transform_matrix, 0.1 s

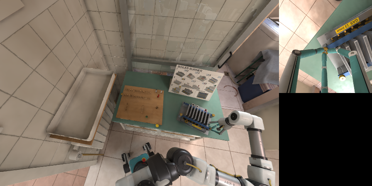R 112 -665 76, 0 0 -100, 94 -34 0, 10, tips 0 -11 200, 8 8 200, -11 2 200. Base. Camera 154 -31 991, 47 -18 -86, -36 -93 0
matrix: 0.343 0.939 0.002 0.112 0.939 -0.343 -0.001 -0.665 0.000 0.002 -1.000 0.076; gripper: 0.010; thumb: 0.000 -0.011 0.200; index: 0.008 0.008 0.200; middle: -0.011 0.002 0.200
base: 0.000 0.000 0.000

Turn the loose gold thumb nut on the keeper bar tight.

matrix: 0.352 0.936 0.000 0.112 0.936 -0.352 -0.001 -0.665 -0.001 0.001 -1.000 0.073; gripper: 0.016; thumb: 0.000 -0.005 0.198; index: 0.014 0.011 0.203; middle: -0.019 0.001 0.202
